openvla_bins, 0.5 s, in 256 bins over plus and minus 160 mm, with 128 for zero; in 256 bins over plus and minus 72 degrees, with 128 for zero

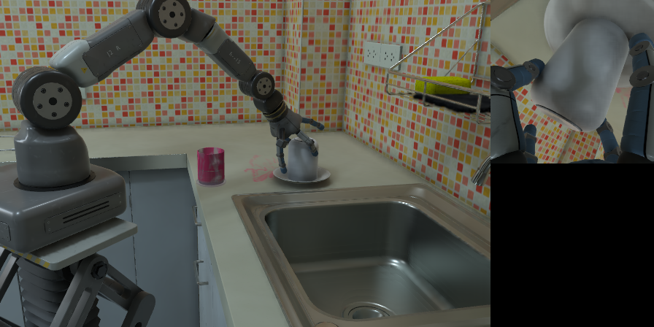R 148 -40 1250, 53 63 56, -54 -25 80, 72, tips 0 -45 123, 76 0 122, 0 40 123, -77 0 122. Camera 1287, 1 -96 -29

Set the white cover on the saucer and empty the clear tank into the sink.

128 128 128 128 128 128 238 128 96 131 126 128 129 128 168 133 131 128 129
